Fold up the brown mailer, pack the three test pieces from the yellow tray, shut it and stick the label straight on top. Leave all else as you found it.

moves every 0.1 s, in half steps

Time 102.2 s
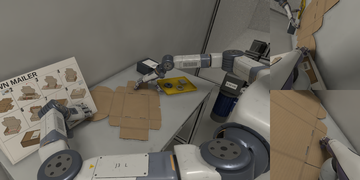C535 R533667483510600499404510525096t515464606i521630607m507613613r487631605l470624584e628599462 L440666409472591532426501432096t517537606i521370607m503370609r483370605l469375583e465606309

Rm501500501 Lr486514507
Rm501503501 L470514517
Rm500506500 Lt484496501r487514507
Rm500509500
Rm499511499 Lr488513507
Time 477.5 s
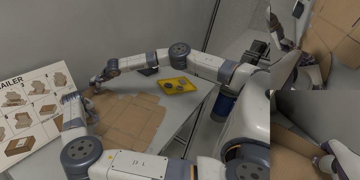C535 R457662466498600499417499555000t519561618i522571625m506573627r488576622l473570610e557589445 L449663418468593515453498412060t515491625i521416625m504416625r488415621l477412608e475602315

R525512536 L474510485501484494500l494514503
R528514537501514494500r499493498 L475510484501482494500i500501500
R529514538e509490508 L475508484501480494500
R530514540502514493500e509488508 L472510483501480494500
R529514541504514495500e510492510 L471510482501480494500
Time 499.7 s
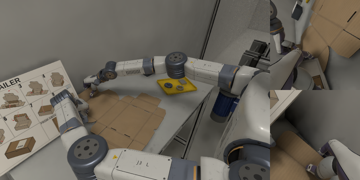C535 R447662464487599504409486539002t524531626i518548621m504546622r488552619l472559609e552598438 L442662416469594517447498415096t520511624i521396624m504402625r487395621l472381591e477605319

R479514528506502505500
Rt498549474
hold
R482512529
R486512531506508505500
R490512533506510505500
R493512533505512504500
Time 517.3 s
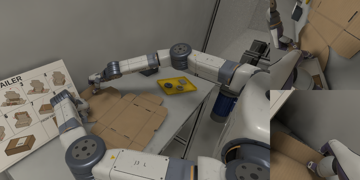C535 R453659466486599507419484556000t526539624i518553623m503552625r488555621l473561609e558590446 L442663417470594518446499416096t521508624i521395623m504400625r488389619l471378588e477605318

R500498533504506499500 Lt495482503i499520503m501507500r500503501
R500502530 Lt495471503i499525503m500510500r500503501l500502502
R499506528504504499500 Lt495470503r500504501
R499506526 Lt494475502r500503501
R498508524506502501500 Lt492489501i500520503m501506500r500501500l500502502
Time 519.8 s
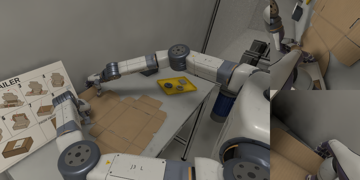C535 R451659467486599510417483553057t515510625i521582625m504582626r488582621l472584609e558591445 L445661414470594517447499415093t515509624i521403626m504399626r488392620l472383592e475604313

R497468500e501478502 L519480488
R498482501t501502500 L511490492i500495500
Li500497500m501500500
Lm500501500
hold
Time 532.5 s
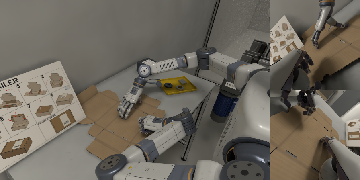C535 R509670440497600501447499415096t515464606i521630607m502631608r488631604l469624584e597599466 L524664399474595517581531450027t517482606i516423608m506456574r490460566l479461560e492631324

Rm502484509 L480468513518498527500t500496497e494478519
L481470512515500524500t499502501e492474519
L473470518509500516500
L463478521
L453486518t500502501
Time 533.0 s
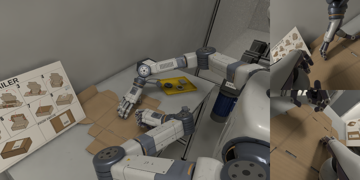C535 R509670440497600501447499415096t516464606i521630607m503631608r488631604l469624584e597599466 L517656403461589525576546454027t516482606i516423608m506456574r490460566l479461560e490625327

Rt501501501 L448494514t500501500
L447500510499500498500
Rm501484509 L445506507496500495500
L446510505497500492500e477484470
Rm502484510 L447516503494500489500
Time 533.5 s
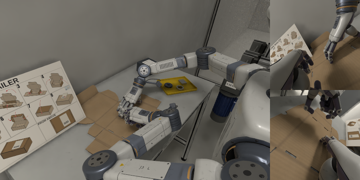C535 R509670440497600501446499416096t516464606i521630607m503631607r488631604l469624584e597599466 L505656404464590523577543453028t516483606i516423608m506456574r490460566l479461560e485622321

Rt501502502 L450522503492500486500
Rm502483510 L460522503492500486500
Rt500501501 L477514502
hold
hold
hold
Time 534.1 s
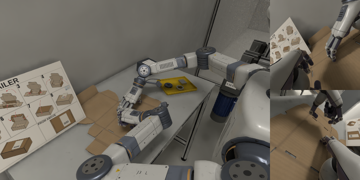C535 R509670440497600501446499416096t515464606i521630607m504631607r488631604l469624584e597599466 L499659404470594519580535451028t516483606i516423608m506456574r490460566l479461560e482621316

hold
hold
L498506504
Rt500501501
Rm501482510
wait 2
L522502496495500494500
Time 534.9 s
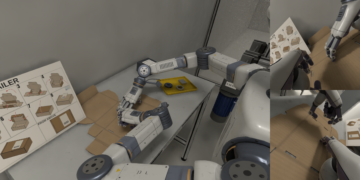C535 R509670440497600501446499416096t515463606i521630607m504631607r488631604l469624584e597599466 L500660404470594519580535451028t516483606i516423608m506456574r490460566l479461560e483621316

L547500489492500489500
L562500486492500486500e515512524
L564500485491500484500e516510525
L562502486491500484500
L560504487491500484500
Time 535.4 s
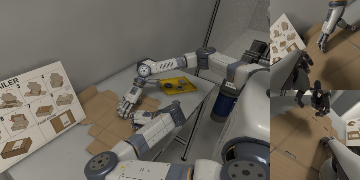C535 R509670440497600501446499416096t515463606i521630607m504631607r488631604l469624584e597599466 L516659399482598512583522449028t516483606i516423608m506456574r490460566l479461560e486624321

L551516491492500489500
Rm502482511 L541530494493500490500
L530540497495500494500
L522542499496500495500e515518504
L510538500498500497500e507512500
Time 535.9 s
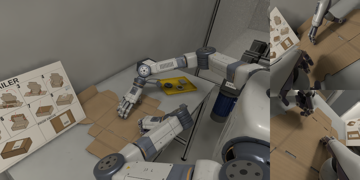C535 R509670440497600501446499416096t515464606i521630607m504631608r488631604l469624584e597599466 L526666397487599508584515448028t516483606i516423608m506456574r490460566l479461560e492630324

L501534502
Rm501481510 L497522502
hold
hold
L492504506
L486504508
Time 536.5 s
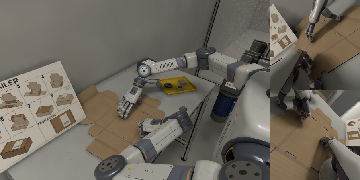C535 R509670440497600501446499416096t515463606i521630607m504631608r488631604l469624584e597599466 L526670397488599507584514448028t516483606i516423608m506456574r490460566l479461560e492631324

L483504510
L483504510
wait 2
Rm502481510
hold
Lt500499500
L489506506
L488506507
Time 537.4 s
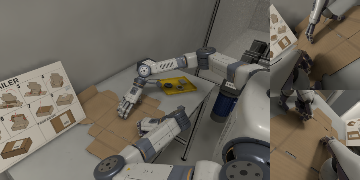C535 R509670440497600501446499416096t515464606i521630607m503631608r488631604l469624584e597599466 L525669398488599507584514448029t516484607i516423608m506456574r490460566l479461560e492631323

Rm503481510
L488506507t500498499
Lt500497499
hold
hold
L488506507t500496499
L486506508
hold
Lt500496498
Lt500495498
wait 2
Rt501502501 L484504509502498503500
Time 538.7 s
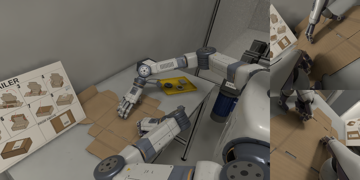C535 R509670440497600501446499416096t515464606i521630607m504631608r488631604l469624584e597599466 L524669399489599507584514448029t516484607i516423608m506456574r490460566l479461560e492631323

Rm504481510 L483500508504498505500t501495498
L482498509505498506500
L482494509504498509500t500494497
Rt501501501 L483492510504496509500
Rt501500501 L483488510507496510500
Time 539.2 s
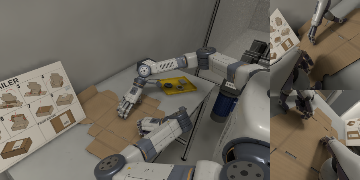C535 R509670440497600501445499416096t515464606i521630607m503631608r488631604l469624584e597599466 L524668399483598510584520449030t517485608i516423608m506456574r490460566l479461560e492631324

L483486510508498511500t499493496
Rt502500500 L483486510508500514500
L483486510508498514500t499493495e496484511
L483486510507498512500
L483490510506498508500t498494495
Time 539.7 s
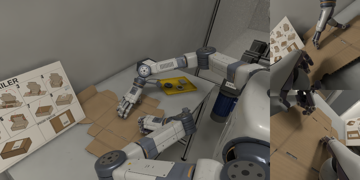C535 R508670440497600501445499416096t516464606i521630607m502631608r488631604l469624584e597599466 L524664399473595516581531451027t517482606i516423608m506456574r490460566l479461560e492628326

Rt501500500m507481509
hold
hold
Rm508481510 Lt499497498
Rt500499500 L482500509502498506500t499498498
L480486510509498516500
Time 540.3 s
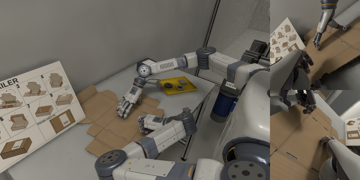C535 R508670440497600501445499417096t516463606i521630607m502631608r488631604l469624584e597599466 L523663399472594517581533451026t516481606i516423608m506456574r490460566l479461560e492628327

Rm509481510 L477474512514498522500
Rt498500500 L470470517512498519500t498498498
Rt499500499 L461474522506500511500
L452484523502500506500t499500499
Rt499501499 L447494523e480478490
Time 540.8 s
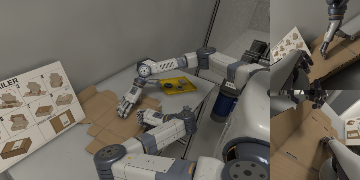C535 R508670440497600501444499417096t515463605i521630607m503631608r488631604l469624584e597599466 L519655402461589524576546454024t515479605i516423608m506456574r490460566l479461560e490624328

Rt500501500 L442504519t499503500e478480484
Rt500500501m509480510 L437514513t499504501e479484476
Rt501500501 L436522505497498500500t498506501e479490468
Rm510479510 L437526500498498497500t498507502
L447514503498500494500t499503500
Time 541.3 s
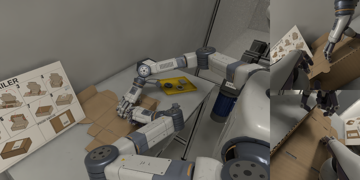C535 R508670441497600501444499417096t516463606i521630607m505631608r488631604l469624584e597599466 L507656404462589523577545454028t516483607i516423608m506456574r490460566l479461560e485620323

L450514503494500492500
Rm507479510 L450520503492500489500t499501499
L454522502493500488500
Lt499500499
L486510501
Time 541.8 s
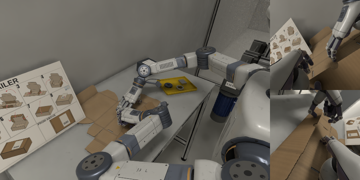C535 R508670441497600501444499417096t516463606i521630607m505631608r488631604l469624584e597599466 L498659404469593519580536452030t516485607i516423608m506456574r490460566l479461560e482619317

Rt499501501 L492506503t499499499
hold
hold
Rt498501501 L508478484492500486500e491484494
L522454466485502476500t500499499e483472488
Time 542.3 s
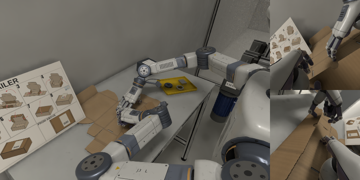C535 R508670441497600501444499417096t516463606i521630607m505631608r488631604l469624584e597599466 L499658403472594517581533452029t515484607i516423608m506456574r490460566l479461560e481619317

Rm506479510 L520444460486510478500
L507454462489520486500
Rm506478510 L487464472491530492500
L474474479492538493500
L467478483495542494500t500501500
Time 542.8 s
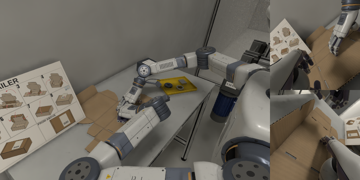C535 R508670441497600501444499417096t515464606i521630607m505631608r488631604l469624584e597599466 L500647394486598512573519434028t516483606i516423608m506456574r490460566l479461560e475611305

L467480483496544495500
L465480484496542495500
L468482487496540495500e489460433
L478488491498526497500
hold
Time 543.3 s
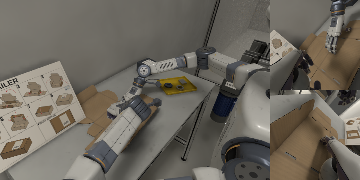C535 R508670440497600501444499417096t515464606i521630607m505630608r488631604l469624584e597599466 L494642390493599512548514413028t516483607i516423608m506456574r490460566l479461560e472602288

Rm505479510 L497502502
hold
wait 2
Li500499500
Lt501504505i500493503m500499505r500500501
Rt499501500 L497502502499500498500t502517512i500476506m499490522r500501512l500501505
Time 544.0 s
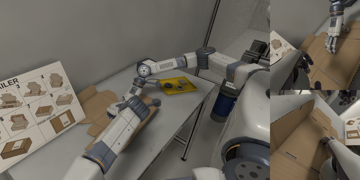C535 R508670440497600501445499417096t515464606i521630607m504630608r488631604l469624584e597599466 L494642390493599512547514413033t516486610i516419610m506456578r490460567l479461560e472602287

Lt501533511i503459503m498455539r497477541l499494529
Lt499543498i505460496m498423529r496434545l494461545
Rt500501501 Lt496536489i505475494m499426509r495411522l491420523
Lt498520488i503487495m500455493r500432497l491422494
hold
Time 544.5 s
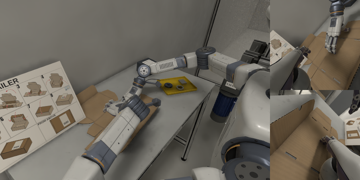C535 R508670440497600501445499417096t515464606i521630607m504630608r488631604l469624584e597599466 L494642390494599512548514413096t514535608i521372608m504372609r486373607l470383592e472602287

Lt501502497r502492495l499486487
Rt500505505i500494506m503483511r500494505l502494506 L494504505500502500500l500496495
Rt500512510i500488510m501485512r500488510l502489511 L478506507499514506500
Ri500488510m500487511r500488510l502489511 L456510508497526510500
Rt501511509i500485511m501485511r500488509l500488510 L442510509497534512500
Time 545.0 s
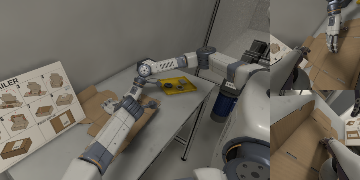C535 R508670440497600501445499416096t514466610i520626612m502631611r487623612l472612597e597599466 L489642391490599512536515408096t515536606i521370607m504370608r487370605l469376585e472601285

R510540500511494484500t501511508i500482511m502483511r500486508l500487509 L439512509497536512500
R505524504505494486500t501511508i501479512m502482511r500485508l500486508 L440512510498536511500
R506506508500496487500t500512507i501476511m502482510r501484507 L441512512498534511500
R506488505499502488500t500512507i501476509m502480510r501485505 L442512513497534512500
R508472494500512493500t500511505i500480505m501481507r500486503 L446510511498534514500
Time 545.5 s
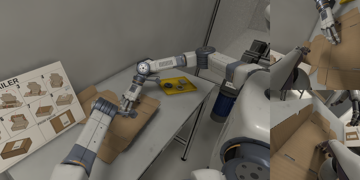C535 R508666440500600497445497416096t515479619i521603624m503613623r488604621l472596606e597598466 L474645393484598514505515401096t515536606i521370607m504370608r487370605l469376585e471597281

R509456476501526494500t500509504i500488502m501483504r500489501l500490503 L446508508498536514500
R511442462503538498500t500508504i500489500m501487501r500488500e534450512 L446508505498536514500e496478505
R512442453503542498500t500511504i500488500m500487500r500489500e534442512 L445506504498534514500
R514442452502544499500t500511503i500494500m500488500r500490500 L444510505498534514500
R512444453500544500500t500510501i500495500m500488500r500495500 L445522507500536513500
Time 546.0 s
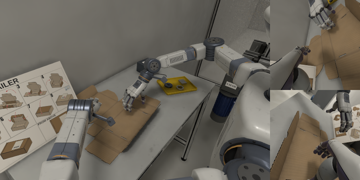C535 R512653430501600499421500439079t515494624i521587625m504590625r488587622l472587609e605587468 L460647395477596518474512404096t515536606i521370607m504370608r487370605l469376585e471594282

R512446456500544500500t500513500m500495500r500497500 L446534508500536513500
R512456456499542498500t500512500m500496500 L448540507498536514500
R510464457499542498500t500507501i500496500m500497500 L445542507496536515500
R505480461500540497500t501522499i500488499m500492499 L445540507498536514500
R502492463499538496500t500506500i500498500m500499500 L445542507498536514500e506526548
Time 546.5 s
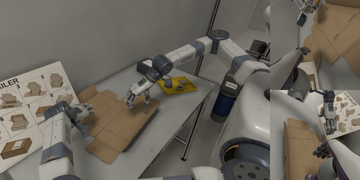C535 R514644420501600499405501470049t515515625i521577625m504581625r488585622l472587609e607578468 L446656397473593524445506417096t515536606i521370607m504370608r487370605l469376585e472602290

R503500465499536496500t501517498i500495500m500497500 L445540507498536514500
R503500465500536497500t500492500i500508501m500504501 L448538507498532514500
R503500465500538497500 L463534508497522510500
R501498464500538497500m500503500 L479524508
R502498466500538497500 L488518507
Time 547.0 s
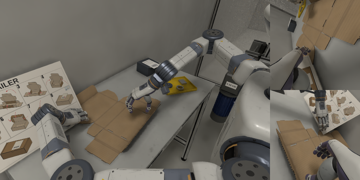C535 R514643411503600498400503502059t515510624i521584626m504584625r488585622l472587609e599577467 L437664399472592528430500429096t515536606i521370607m504370608r487370605l469376585e474607302

R502498463500538497500 L488518507
R502498466500538497500 L489520508
R502498466500536497500 L492518509
R503498465500536497500e440492477 L495512506
R503498465501536494500
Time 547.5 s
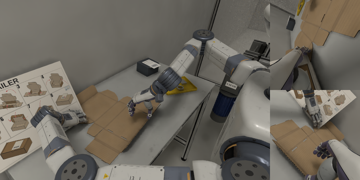C535 R515643403505600497406505533060t515510624i521584626m504584625r488585622l472587609e586578463 L435668401471592528430500429096t515536606i521370607m504370608r487370605l469376585e475609307

R501498464501538494500
R502502466500534497500
R502522479500522497500
R501544492499510496500
R500558500
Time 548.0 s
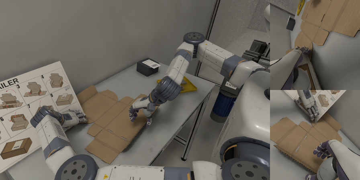C535 R516648397508600496415509552060t515510624i521584626m504584625r488585622l472587609e574580458 L435668401471592528430500429096t515536606i521370607m504370608r487370605l469376585e475609307

R501558502498500497500e494532499
R502554499498498497500e496526498
R500548500e496522498
R500542500499500498500
R498532501499500498500
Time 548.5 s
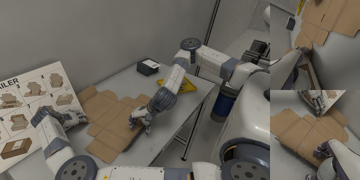C535 R516660397510599494415511551060t515510624i521584626m504584625r488585622l472587609e573587457 L435668401471592528430500429096t515536606i521370607m504370608r487370605l469376585e475609307

R500528500498500497500
R500528500
R500518500
hold
hold
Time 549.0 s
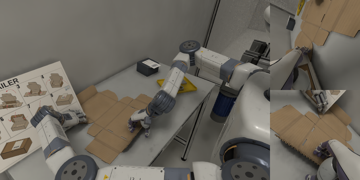C535 R516664397510599494415512551060t515510624i520584626m504584625r488585622l472587609e573590457 L435668401471592528430500429096t515536606i521370607m504370608r487370605l469376585e475609307

hold
Ri501501500
L502500499
L502498499
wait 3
R499502498t500505500i500496500m500495500r500495500l500494500 L498500501
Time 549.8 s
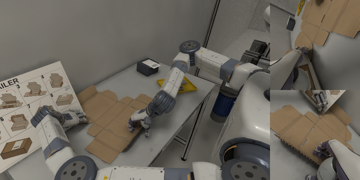C535 R516664397510599494415512551060t515510624i521584625m504584625r488585622l472586609e573590457 L435667400471592528430500429096t515536606i521370607m504370608r487370605l469376585e475609306

R497500500500500500500i500495500 L497500502
R496498498t500505500m500495500r500495500l500495500 L495500504
R496496498501502502500t500504500i500495500m500495500r500495500l500495500 L494500505
R496494498t500504500i500495500m500495500r500495500l500494500 L494500505
R497494500t500504500i500495500m500495500r500495500l500495500 L496500505
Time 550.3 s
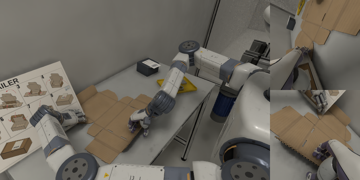C535 R515663397509599494415511552044t515517625i521576626m504576625r488576622l472576609e572590456 L434667401471592528430500429096t515536606i521370607m504370608r488369604l469376585e475609308

Rt500504500i500495500m500495500r500495500l500495500 L495502504
R497500502t500504500i500495500m500495500r500495500l500495500 L494502505
R497502502t499504500i500495500m500495500r500494500l500495500 L494502505r499500500
R497504502500500497500t499504500i500494500m500495500r500494500l500495500 L494502505t499500500
R496504501t500505500i500494500m500495500r500494500l500495500 Lt498500500
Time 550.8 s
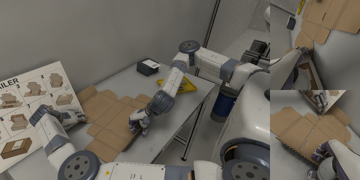C535 R514663397510599495415512552030t515523625i521568626m504568625r488568622l472569609e572590456 L433667402471591528430500429096t517537606i521370607m504370608r490369604l469376585e476609310

R494504502499500498500t500505500i500494500m500495500r500494500l500495500
Rt500505500i500494500m500495500r500494500l500495500 Lt497500500r497501501
R495504504t500505500i500494500m500495500r500494500l500495500 Lr496501501
R495504504499500498500t500505500i500494500m500495500r500494500l500495500 Lt496500500
Rt500505500i500498500m500495500r500494500l500495500 Lr495501502
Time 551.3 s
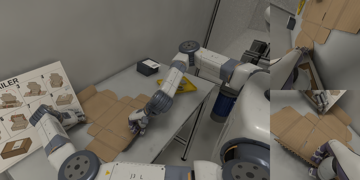C535 R513664397511599494415513552016t515530625i521560626m504560625r488558622l472561609e572590456 L433667402471591528430500429096t517537606i521370607m504370608r489369604l469376585e476609310

R497502502t500501500m500495500r500494500l500495500 Lt495500500
R497504502t501509498i500494498m500498499r500498499l500496500 Lr495501502
R495506504499500498500t502524491i499485495m500494497r500495498 Lt495499500r495502501
Rt505537482i499479491m500491495r501493497 Lt495499500r494502501
R497504502t504531483i499478489m501489494r501493497 Lt494499500
